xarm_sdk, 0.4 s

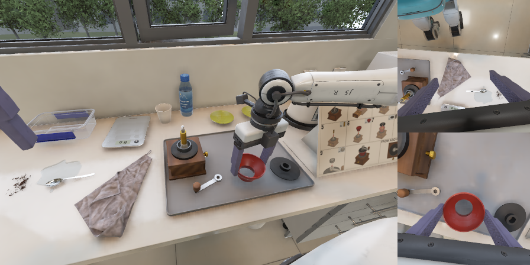R 369 -308 70, 0 0 -100, -4 -100 0, 97. L 381 179 331, 0 0 -100, 0 100 0, 128. Base. Camera 148 -35 467, 70 -31 -64, -41 -91 0
right.set_servo_cartesian([368.6, -307.9, 70.3, -179.8, 0.0, -2.5])
right.set_gripper_position(642)
left.set_servo_cartesian([380.5, 178.9, 331.2, 180.0, 0.0, -180.0])
left.set_gripper_position(850)
base.move(0.0, 0.0, 0.0)

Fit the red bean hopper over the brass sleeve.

right.set_servo_cartesian([404.7, -266.3, 152.5, -179.8, 0.0, -2.5])
right.set_gripper_position(574)
left.set_servo_cartesian([380.4, 179.1, 331.2, 180.0, 0.0, -180.0])
base.move(-0.1, 0.0, 0.0)
